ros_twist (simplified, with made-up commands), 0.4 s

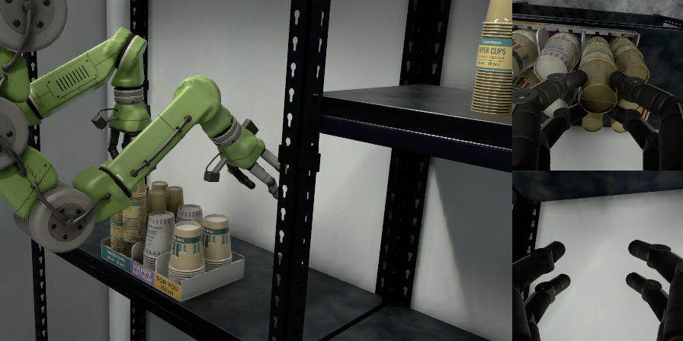R 568 -271 904, 71 -11 -69, 15 99 0, 60, tips 19 -38 147, 18 38 147, -18 38 147, -18 -38 147. L 446 -5 893, 10 1 -99, 2 100 1, 20, tips 19 18 146, 18 -18 147, -18 -17 146, -18 17 147. Base. Camera -327 -954 1215, 76 60 -25, 63 -77 5

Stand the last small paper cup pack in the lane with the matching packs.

right_twist: {linear: {x: 0.001, y: 0.000, z: -0.001}, angular: {x: 0.00, y: 0.00, z: 0.00}}
right_gripper: {position: 0.060}
right_thumb: {thumb_x: 0.000, thumb_y: 0.000, thumb_z: 0.000}
right_index: {index_x: 0.000, index_y: 0.000, index_z: 0.000}
right_middle: {middle_x: 0.000, middle_y: 0.000, middle_z: 0.000}
right_ring: {ring_x: 0.000, ring_y: 0.000, ring_z: 0.000}
left_twist: {linear: {x: 0.014, y: -0.004, z: -0.062}, angular: {x: 0.00, y: 0.00, z: 0.02}}
left_gripper: {position: 0.006}
left_thumb: {thumb_x: 0.000, thumb_y: 0.000, thumb_z: 0.000}
left_index: {index_x: 0.000, index_y: 0.000, index_z: 0.000}
left_middle: {middle_x: 0.000, middle_y: 0.000, middle_z: 0.000}
left_ring: {ring_x: 0.000, ring_y: 0.000, ring_z: 0.000}
cmd_vel: {linear: {x: 0.000, y: 0.000}, angular: {z: 0.000}}
